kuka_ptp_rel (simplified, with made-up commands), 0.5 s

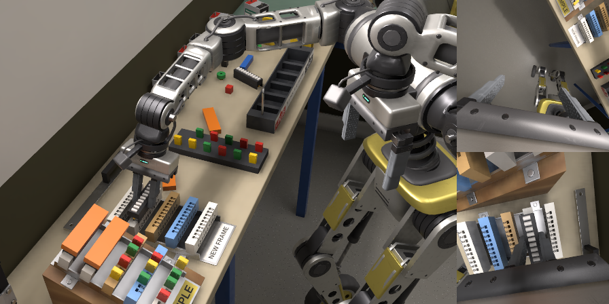R joints 87 11 -93 59 -96 73 -3, 600 -43 933, 22 9 -97, 77 -63 11, 24. L joints -5 128 40 112 -42 101 -138, 298 272 1221, 0 0 -100, 0 -100 0, 110. Torso joints 417. Base. Camera 688 782 1735, -24 -73 -64, -95 32 0

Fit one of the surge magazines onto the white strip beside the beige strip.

R: PTP_REL {A1 -2.03, A2 -1.08, A3 2.25, A4 -6.26, A5 4.00, A6 0.61, A7 -5.58}
R: GRIP(0.2)
L: PTP_REL {A1 0.07, A2 -0.05, A3 -0.01, A4 0.04, A5 0.00, A6 0.03, A7 0.02}
